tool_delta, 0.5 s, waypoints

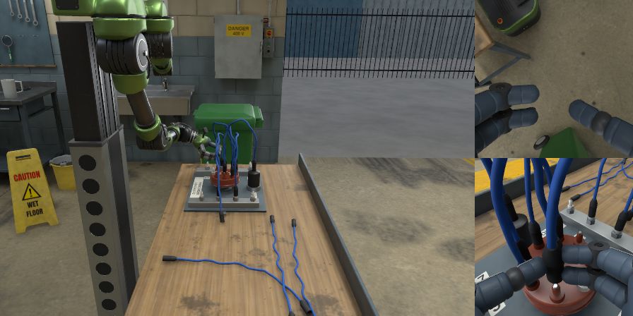R -84 591 1532, 70 42 -58, -64 0 -77, 11, tips 0 -14 130, 12 14 128, -12 14 130. L -503 291 2148, -8 95 -30, -79 12 60, 26, tips 0 22 130, 12 -21 131, -12 -21 130. Base. Camera 750, 0 36 93, 100 -1 0

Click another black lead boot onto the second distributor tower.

R500500500500500500489t500514492i500489493m500484488 L500500500t500500500i500500500m500500500 B500500500
